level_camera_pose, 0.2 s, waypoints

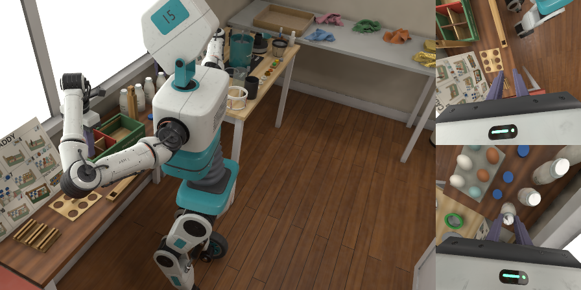R -240 1034 1823, 0 100 0, -100 0 4, 31. L -385 861 972, 0 100 0, 84 0 -54, 26. Base. Camera 1184, 4 64 77, 100 -6 0
R440759706500600500400500504031 L404715493500600500584500446026 B500500500

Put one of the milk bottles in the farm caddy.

R440744703500600500400500504000 L404715493500600500584500447026
